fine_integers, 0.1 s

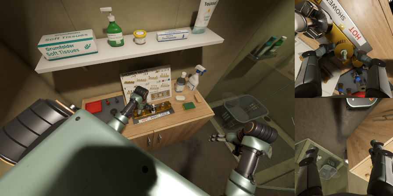R 461 -258 1013, 0 0 -100, 0 100 0, 126, tips 0 -75 146, 12 74 147, -12 74 147. L 446 289 911, 0 0 -100, -100 -7 0, 44, tips 0 32 145, 12 -29 146, -12 -29 146. Base. Head 32 54. Camera 115 39 1661, 50 31 -81, 53 -85 0
46108,-25754,101293,2,-31397,-4,12610,0,-7488,14559,1151,7362,14674,-1151,7362,14674,44607,28865,91124,23005,-21376,41,4371,0,3158,14529,1152,-2912,14640,-1151,-2934,14620,0,0,0,5574,9434

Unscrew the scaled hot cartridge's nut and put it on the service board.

46149,-25744,101280,1,-31405,-4,12610,0,-7487,14560,1151,7360,14675,-1152,7360,14675,44668,28966,91117,20767,-23549,35,4060,0,3242,14572,1151,-2519,14640,-1151,-2543,14620,10,5,-5,5572,9434
